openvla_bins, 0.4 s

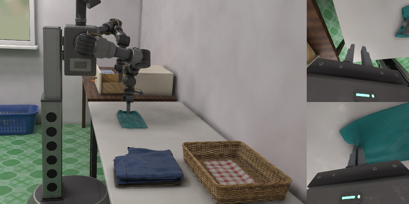R -169 66 2366, -5 98 19, 22 19 -96, 4. L -238 -156 2547, -6 97 24, -12 23 -97, 21. Base. Camera 666, 6 -97 -24

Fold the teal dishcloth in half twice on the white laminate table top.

129 124 125 131 128 127 9 128 128 128 128 128 128 48 128 128 128
